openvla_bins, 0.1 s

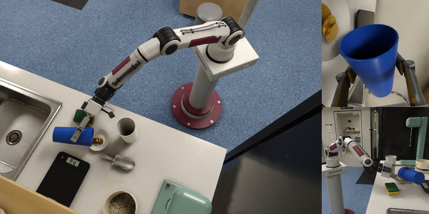R -382 138 997, -48 86 -17, 23 -6 -97, 79. Camera 1064, 0 -38 -92

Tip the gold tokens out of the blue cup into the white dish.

122 128 126 128 126 129 123
